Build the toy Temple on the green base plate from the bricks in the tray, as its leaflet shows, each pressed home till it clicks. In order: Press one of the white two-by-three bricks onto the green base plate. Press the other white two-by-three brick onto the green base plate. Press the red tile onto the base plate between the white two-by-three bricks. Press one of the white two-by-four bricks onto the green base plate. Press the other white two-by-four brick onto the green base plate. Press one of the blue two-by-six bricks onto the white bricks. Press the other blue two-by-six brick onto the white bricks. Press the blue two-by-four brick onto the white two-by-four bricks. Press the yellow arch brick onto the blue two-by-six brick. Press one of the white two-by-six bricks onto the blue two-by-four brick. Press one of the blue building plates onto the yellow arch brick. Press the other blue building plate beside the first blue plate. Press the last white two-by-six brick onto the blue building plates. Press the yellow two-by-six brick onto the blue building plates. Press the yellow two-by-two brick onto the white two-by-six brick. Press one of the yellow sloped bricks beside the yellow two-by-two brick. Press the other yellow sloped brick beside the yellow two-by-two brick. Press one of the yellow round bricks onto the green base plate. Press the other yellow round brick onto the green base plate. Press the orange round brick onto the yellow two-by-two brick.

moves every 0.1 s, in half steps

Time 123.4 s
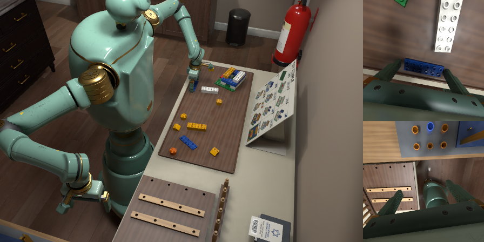C546 R433719366500600500401500511110e370671401 L526771586500600500471500404109e497672636

L500498500500498500460
L500500500500500500460
L500500500500500500490
L500498500500500500490
L500486500500500500490
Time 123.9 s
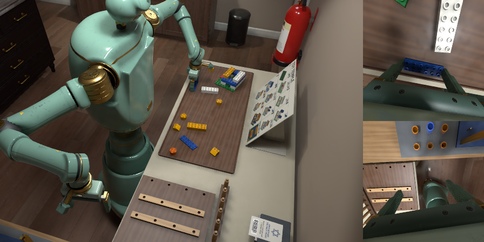C546 R433719366500600500401500511110e370671401 L526770586500600500471500404095e497672636

L500470500
L506454500500492500500
L516442504498484501500
L534448510498476501500
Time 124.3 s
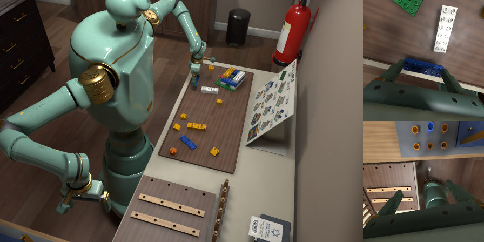C546 R433719366500600500401500511110e370671401 L528759586500600500479500402095e493668638

L552462515500468500500
L562470516500464500500
L567474517500462500500
L567476517502462499500
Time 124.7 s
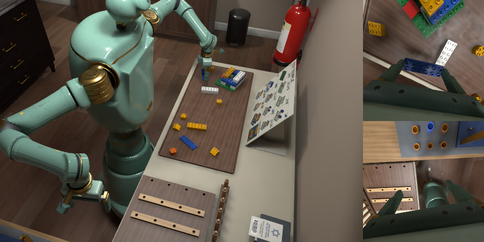C546 R433719366500600500401500511110e370671401 L542753590500600500507500400095e495667637

L565478520502464499500e530496488
L565482520500464500500
L569484519499464498500
L567488519499464498500
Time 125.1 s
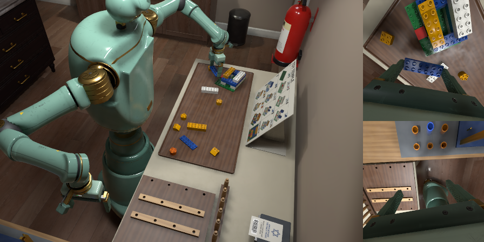C546 R433719366500600500401500511110e370671401 L555750594499600500531500405095e502667634

L569490519501462498500
L569494519502462499500
L567496519500464500500
L567496519499464498500
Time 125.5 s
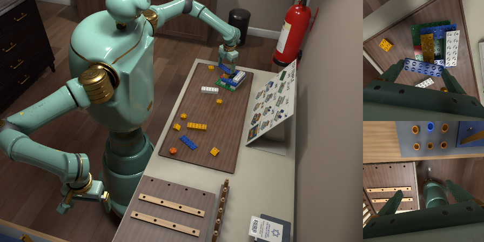C546 R433719366500600500401500511110e370671401 L572748598499600499560500420095e510668629

L570498521501464498500
L567504519501464498500
L562508516501466498500
L545516513502476499500
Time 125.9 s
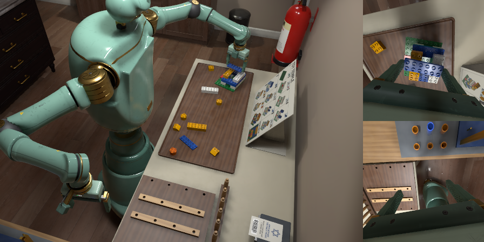C546 R433719366500600500401500511110e370671401 L587750602499600499579500438095e519671621

L525520508502484499500
L509512504
hold
hold
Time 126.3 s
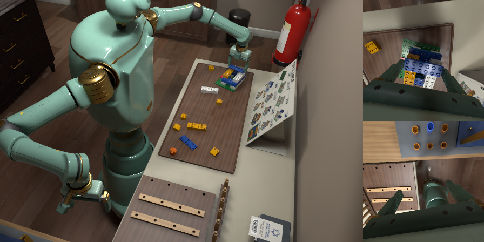C546 R433719366500600500401500511110e370671401 L589752603500600500582500442095e522672617

hold
hold
hold
L498500501
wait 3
L501506502
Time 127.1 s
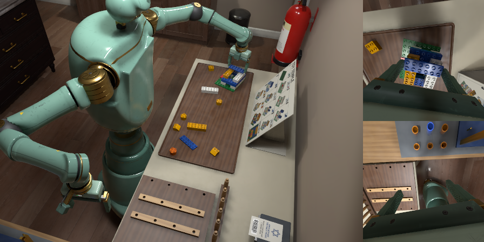C546 R433719366500600500401500511110e370671401 L589752603500600500581500442095e522673617

L502512501
L502510501
L502506499
L500504500
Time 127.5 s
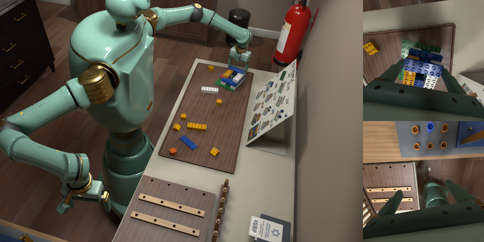C546 R433719366500600500401500511110e370671401 L589754603499600500581501442095e522674616

L500504500498500501500
L500506500
L500508500
L500514500
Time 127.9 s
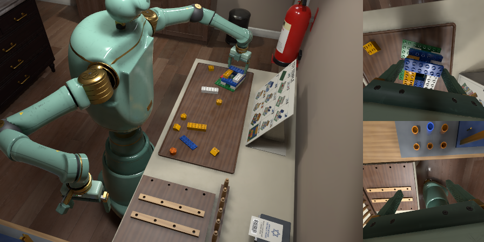C546 R433719366501600501401500511110e370671401 L589754603499600500581501442095e523674616

L500520500
L500526500
L500528500
L500526500
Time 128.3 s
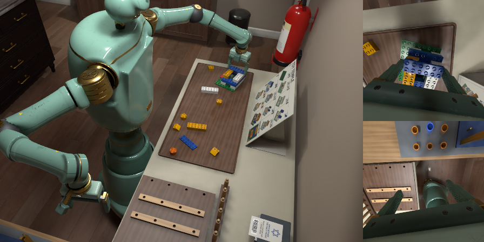C546 R433719366501600501401501511110e370671401 L589755603499600500582500442095e523675616

hold
L500510500
L500502500
L500500500
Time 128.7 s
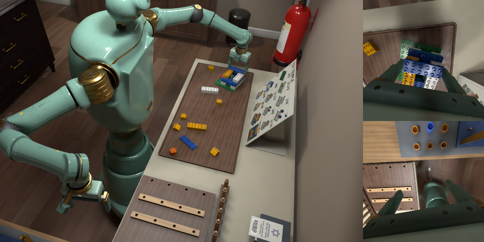C546 R433719366500600500401500511110e370671401 L589756603499600499581500442095e523675616

hold
hold
L500496500
hold
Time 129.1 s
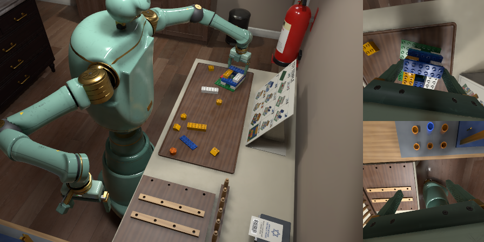C546 R433719366500600500401500511110e370671401 L589755603499600499581500442095e523674616

L500496500
L500496500
hold
hold
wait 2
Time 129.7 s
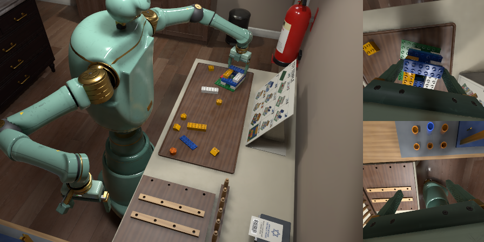C546 R433719366500600500401500511110e370671401 L589755603499600499581500442095e523674616

L499502498502500499500
L499504498
L498504501
L499504502
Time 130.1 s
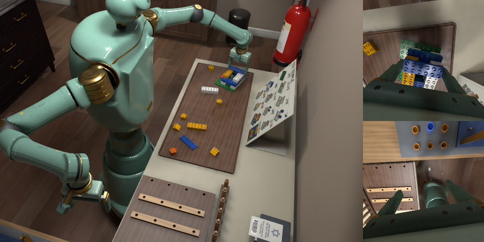C546 R433719366500600500401500511110e370671401 L589756603499600500581501442095e523674616

hold
L500504500
L500506500
L500512500
L500518500
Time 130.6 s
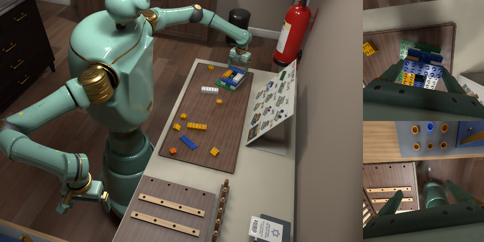C546 R433719366501600501401501511110e370671401 L589756603500600500581500442095e523675616

L500522500
L500526500
hold
L498524501
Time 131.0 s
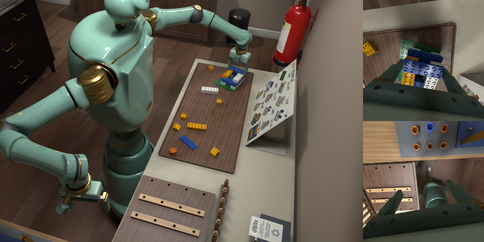C546 R433720366501600501401501511110e370671401 L589756603500600501582500442095e523675615

L498516501
L498508501
L500506500
hold
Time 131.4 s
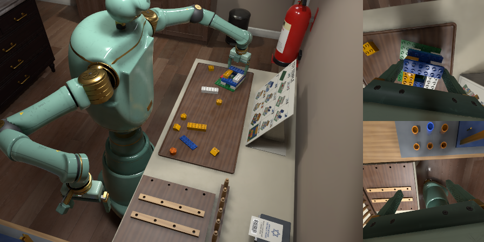C546 R433719366500600500401500511110e370671401 L589756603500600501581501442095e523675616

hold
hold
L500506500500500500500
L500514500e505498495
L500522500
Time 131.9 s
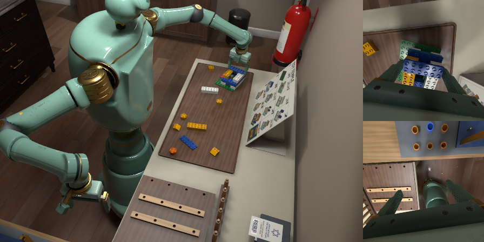C546 R433719366501600501401501511110e370671401 L589756603500600501581501442095e523674615

L500528500
L500532500
L498534501
L498532501
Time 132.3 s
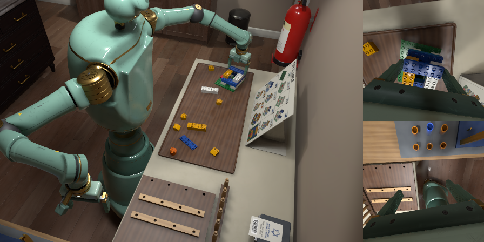C546 R432720366501600501401501511110e370671401 L589756603500600501582501442095e524674615

L498520501
L498502501
L498496501
hold
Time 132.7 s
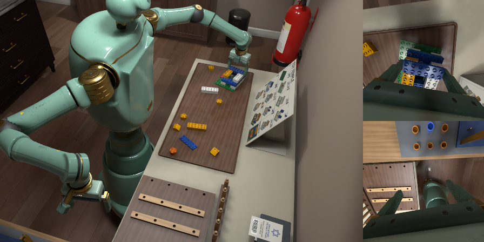C546 R433719366500600500401500511110e370671401 L589757603500600501581501442095e523674616

hold
L500498500
hold
L500500500
L498502501501500502500
L498510499
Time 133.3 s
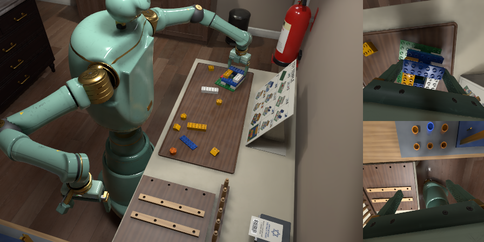C546 R433719366500600500401500511110e370671401 L589757603500600501582501442095e523675615

L498520501
L498526501
L498530501
L498532501
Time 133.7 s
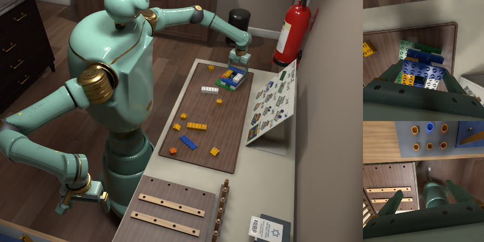C546 R433719366501600501401501511110e370671401 L589758603500600501582501442096e524675614

L498524501
L498508501
L498494501
L498492501
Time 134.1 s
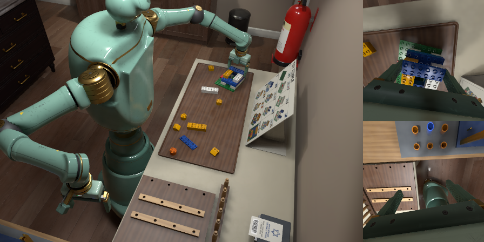C546 R433719366500600500401500511110e370671401 L589759603499600501581501442095e523675615

hold
hold
hold
hold
hold
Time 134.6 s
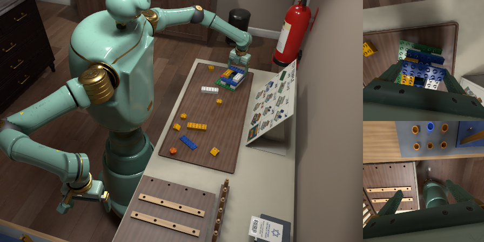C546 R433719366500600500401500511110e370671401 L589758603499600501582501442095e523675615

L500498500500498500500
L498500501
L498508501
L499518502
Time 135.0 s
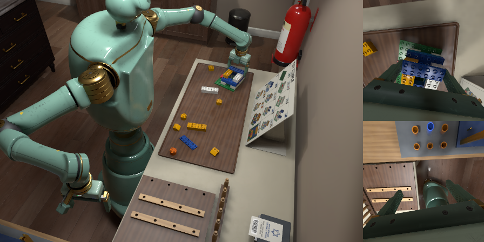C546 R433719366500600500401500511110e370671401 L589759603499600501582501443095e523675615

L500520500
L498524501
L498526501
L498524501
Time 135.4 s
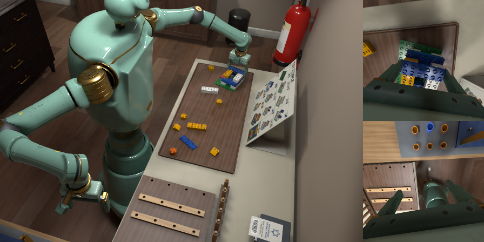C546 R433719366501600501401501511110e370671401 L589759603500600501582500443096e524676614

L498510501
L498496501
L498494501
L498494501501498502500
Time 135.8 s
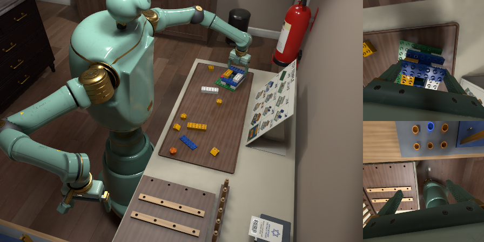C546 R433719366500600500401500511110e370671401 L589759603499600501582501443095e523676615

hold
L500498500500500500500
hold
hold
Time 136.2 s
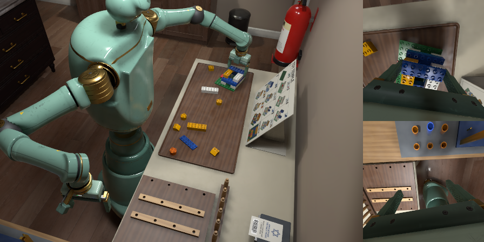C546 R433719366500600500401500511110e370671401 L589759603499600501582502443095e524676615

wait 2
L498502501501500502500
L498510501
L500518500
L498524501
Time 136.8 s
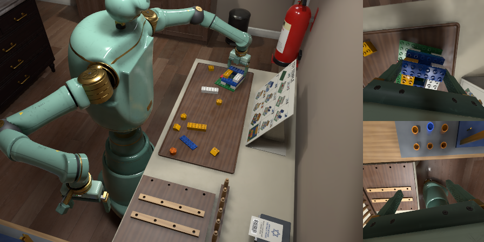C546 R433719366501600501401501511110e370671401 L589759604499600501582501443095e524676614

L498528501
L498528501
L498522501
L498506501
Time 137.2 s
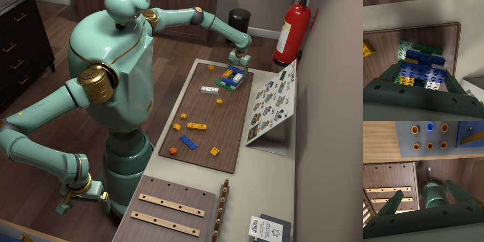C546 R433719366501600501401501511110e370671401 L589760603499600501582501443096e524677614

L498492501
L498490501
hold
hold
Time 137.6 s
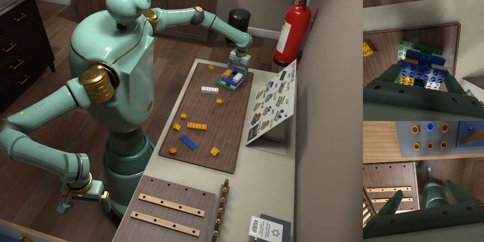C546 R433719366500600500401500511110e370671401 L589759603498600502582503443095e524676614

L500496500
hold
L500498500
hold
L498500499
L498502499500500500510
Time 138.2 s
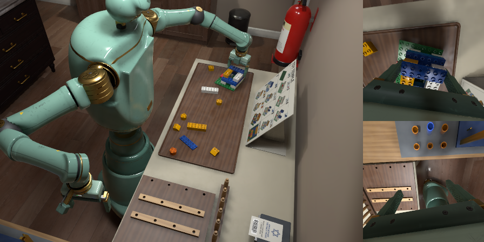C546 R433719366500600500401500511110e370671401 L589759603498600502582503443095e524676614

L498500501500500500508
hold
hold
hold
L500492500
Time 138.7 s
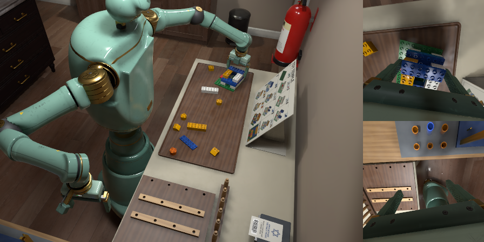C546 R433719366500600500401500511110e370671401 L589759603498600502582503443103e524676614

L500482500499500498500
L500468500e495478512
L499458498498500499500
L498464501
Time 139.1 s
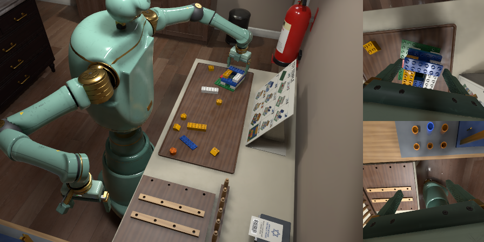C546 R433719366500600500401500511110e370671401 L589753603499600501582501443103e522672617

L498476501498500499500
L498488501
hold
L500500500
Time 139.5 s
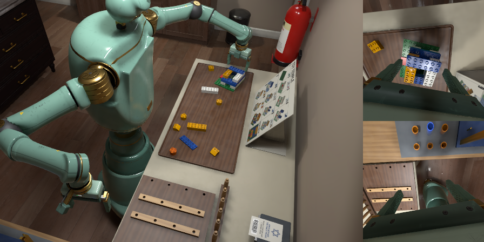C546 R433719366500600500401500511110e370671401 L589750603500600500582500443103e521671618

L500500500500500500460
L500500500500500500460
L498500501500500500460
L498500501500500500460
